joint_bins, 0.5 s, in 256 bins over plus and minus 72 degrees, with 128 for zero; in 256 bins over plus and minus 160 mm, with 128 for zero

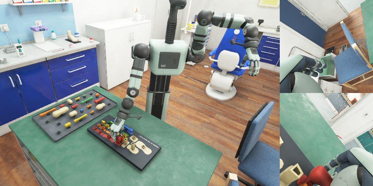R joints 116 -1 -11 93 12 13 34, 589 -338 64, 8 -4 -100, 81 -58 8, 15, tips 13 21 104, 13 61 105, 6 37 61, -8 34 55. L joints 158 -16 -69 106 -70 -25 1, 436 352 428, 0 0 -100, -100 0 0, 81, tips 13 10 103, 18 -89 104, 3 -89 105, -11 -90 102. Torso joints 829. Base. Camera 1260 -281 796, -84 7 -54, 5 100 5

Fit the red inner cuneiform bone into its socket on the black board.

137 129 125 134 124 128 122 98 128 123 128 128 131 128 128 128 129 128 128 128 128 128 128 128 128 128 128 255 128 128 128 128 128 128 128 128 128 128 128 128 128 128 128 128
